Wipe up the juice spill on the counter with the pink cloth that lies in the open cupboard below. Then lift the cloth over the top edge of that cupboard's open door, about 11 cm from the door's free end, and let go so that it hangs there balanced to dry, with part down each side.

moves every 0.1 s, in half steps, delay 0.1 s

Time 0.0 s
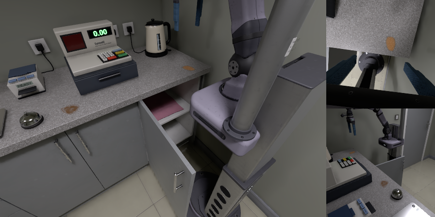C541 R530556470500600500583500556128e557492399

hold
R500506500
R500520500e500518500
R500536500e500536500
R500546500e500544500
R500544500e500542500
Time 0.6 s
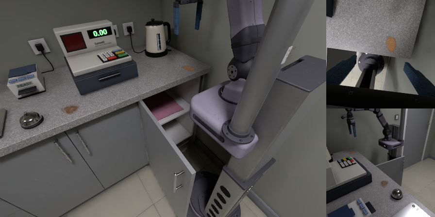C541 R530563470500600500583500556128e557498399

R500538500e500542500
R500524500e500534500
hold
hold
hold
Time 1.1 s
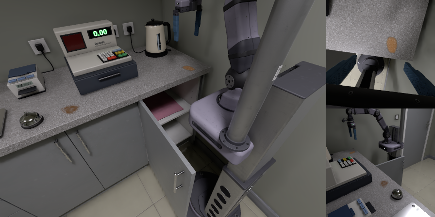C541 R530568470500600500583500556128e557505399

hold
hold
R499520490500500500497
R498540477502500501500
R495560464503500502495
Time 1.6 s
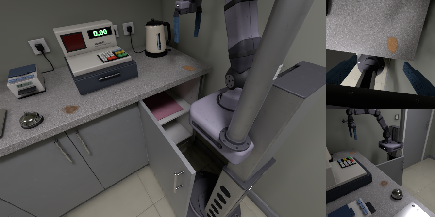C541 R530572468500600500583500556125e558504397

R493572455505502503489
R493584451505502503500
R492588448505502503493
R493590446
R493592446503500502494
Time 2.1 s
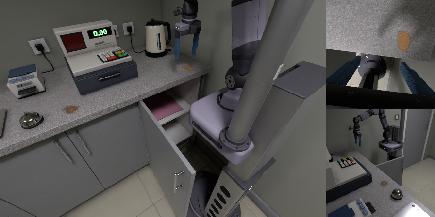C541 R529595455497600504584500554107e560500386

R492592448505500503500
R491592450505502503495
R491592454507502504500
R490596463510500506497
R487598475514500508500
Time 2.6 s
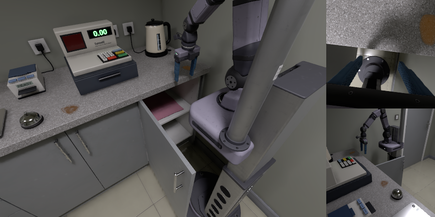C541 R527620443494599511584499554093e559499385

R485600486515500510500
R481602500520500513500
R478602512524500515500
R476598523525500516500
R473596532527500517497
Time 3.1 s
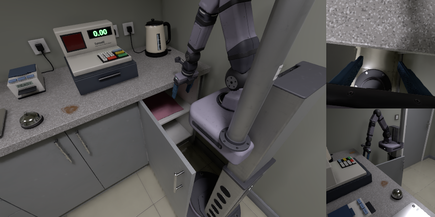C541 R522648443483594528585500553093e547508402

R473594540529500518500
R472592544531500519500
R473590547531500519500
R473590547529500518500
R472590549525500516500
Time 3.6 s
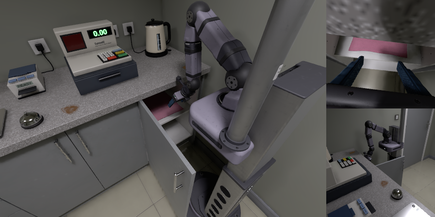C541 R514673454468580550585500553090e533540426

R471590550525500513500
R470588552525500513500
R470586552522500514500
R472582553520500513500
R474576550519500512500
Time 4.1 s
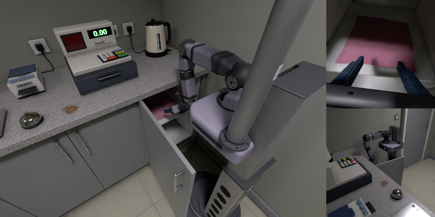C541 R506696467459564565585500553090e529575432

R475562543515500507500
R476548539510500504500
R476538539503500502500
R479534537
R483528532
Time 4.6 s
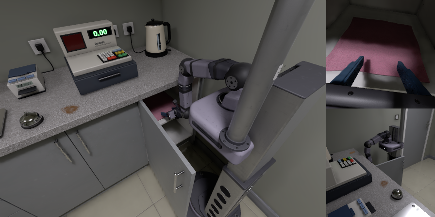C541 R500709477456557569585500553090e531592429

R487522525
R492512514
hold
R500500500
hold
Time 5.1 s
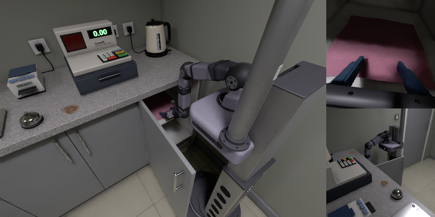C541 R498712480456558569585500553090e531595428

R500500500
R496502500
R493506500
R493510500
R497510501
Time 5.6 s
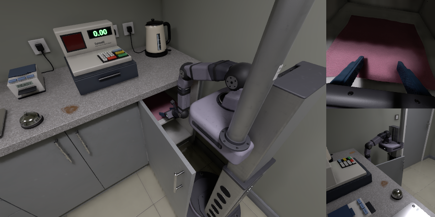C541 R497713480456558569585500553090e531596428

R500510500
R500512500
R501514498
R500500500
R501500498
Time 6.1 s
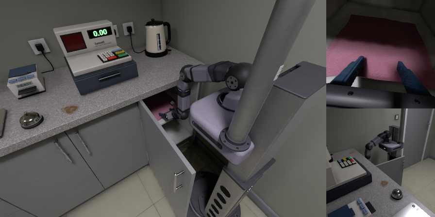C541 R497715480456557569585500553090e531598427

hold
hold
hold
hold
R501504498
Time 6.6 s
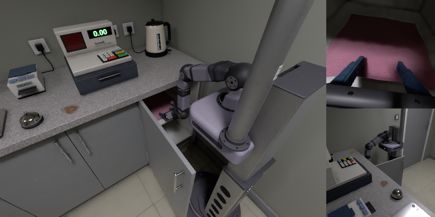C541 R497715480456557569585500553090e531598427

R501506498500500500490
R501506498500500500490
R502506497498500499490
R502506497498500499490
R502506497498500499490
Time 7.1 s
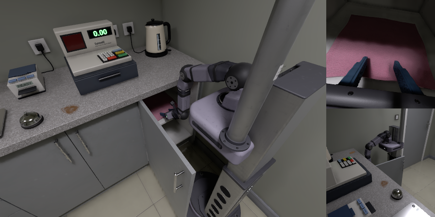C541 R497715480456557570585500553070e531598427

R503506495498500499490
R503506495498500499490
R503508495498500499490
R503508495498500499490
R504506493498500499490
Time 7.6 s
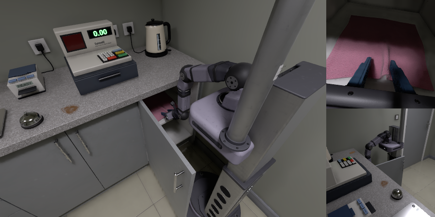C541 R497715480456556570585500553041e531599427

R504508493497500498490
R503508495497500498490
R503508495498500499490
R503508495498500499490
R505508496497500498490
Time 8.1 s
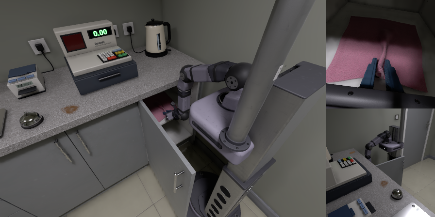C541 R497715479456556570585500553021e531599427

R504508498497500498490
R502508497498500499494
R502508497498502499494
hold
R502508497497500498500
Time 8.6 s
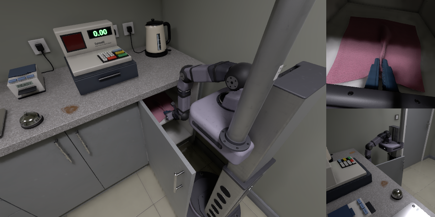C541 R497715479456556570585500553008e531599427

hold
hold
R508490486
R517470473
R523444463497500498500
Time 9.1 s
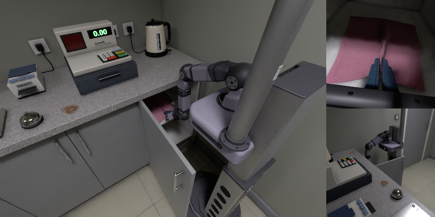C541 R499712476456557569585500553008e530595428

R528432451493500496500
R534430439485498490500
R538436427478498486500
R542436422473498483500
R541434424469498481500
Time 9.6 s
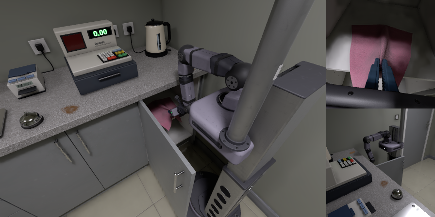C541 R509695459462572559584500554008e528569431

R535424432469498481500
R533416440469498481500
R530410448469498481500
R529408454471500482500
R529406457471500482500
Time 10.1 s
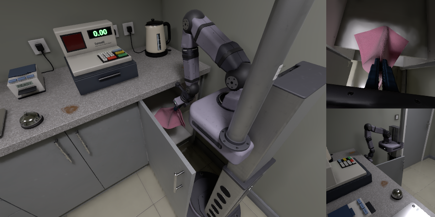C541 R518672444476590536583500555008e534532421

R529404457471500482500
R529400461473502483500
R525398464475502484500
R524398470478502486500
R522396476480502487500
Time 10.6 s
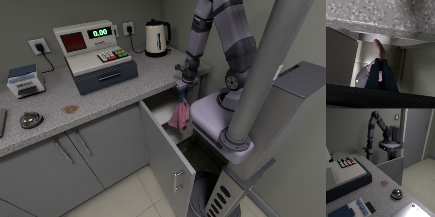C541 R526646434490598515584500555008e549506398

R520392484483502489500
R517390492486504492500
R515392498490506494500
R514392504492506495500
R513390513495506497500
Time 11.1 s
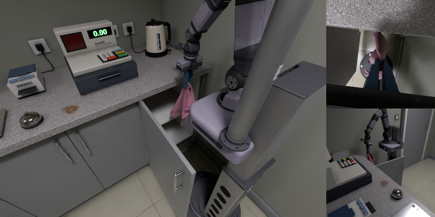C541 R531617431498600504586500551008e563498378

R512390519498506499500
R509392520500506500500
R508394521500506500500
R508396524502508501500
R509396527502508501500
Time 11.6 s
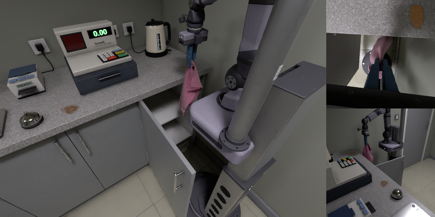C541 R533588437497600505589500546008e568497368

R510398532502508501500
R509402541503508499500
R511412559503510499500
R511426573502512501500
R513444588502512501500
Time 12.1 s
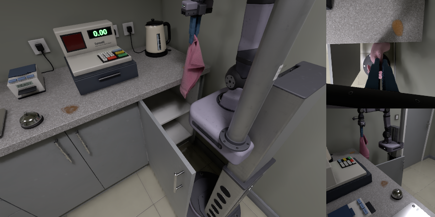C541 R536563450497600507592500538008e566497374

R513460600504512500500
R513480607504514500500
R511498606503514499500
R509530595500510500500
R508560578500508500500
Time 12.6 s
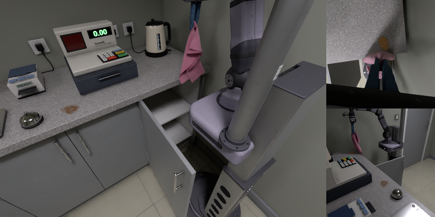C541 R538560476497600508596500528008e560504399

R505586548498506499500
R504600524497504498500
R500606507496502500500
R499608502496500500500
R500608500496500500500
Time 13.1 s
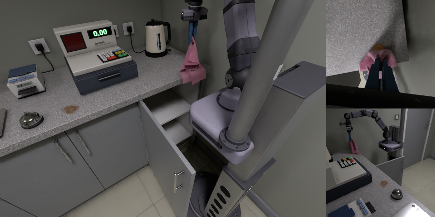C541 R539586483498600504597501525008e559509407

R501606498494500499500
R501596498
R500586500497500498500
R498564499497500498500
R498542499
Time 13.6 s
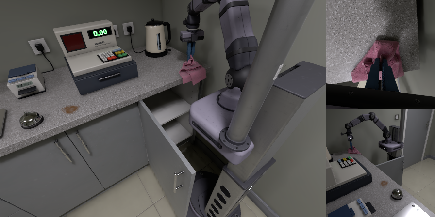C541 R539610483500600499597500525008e557514414

R500520500
hold
hold
hold
R506504494
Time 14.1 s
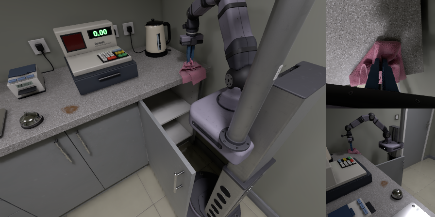C541 R539613483500600499597500525008e557515415

R516506486
R527506486
R538504496
R533506516
R512506538500502500500
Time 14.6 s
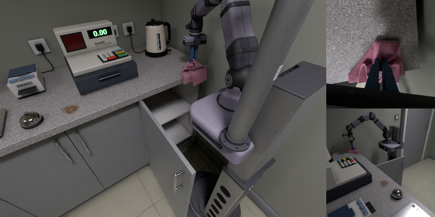C541 R545613483500600499597501525008e560514414

R486506548
R461506547
R447504533
R439504514
R448504493
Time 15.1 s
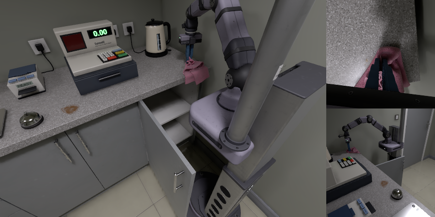C541 R535614491500600499597500524008e555521421

R459504475
R479502458
R500504448
R521504444
R539504449499500502500
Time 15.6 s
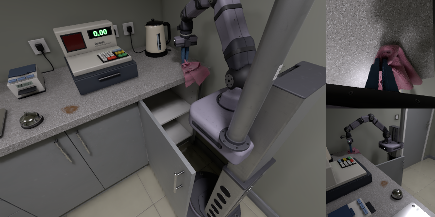C541 R532615481500600500597500524008e554514414

R552504462
R559506478
R556506497
R549506516
R534506536
